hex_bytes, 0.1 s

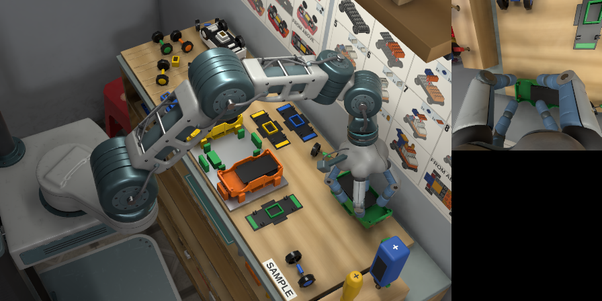R 295 1024 702, 14 96 -24, 28 19 94, 61, tips 0 -40 158, 39 0 157, 0 40 158, -39 0 157. Base. Camera 1135, 0 78 63, 100 0 0

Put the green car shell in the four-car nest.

80782E7C77C481A80665880078480087A80080080087D805786800800800800800
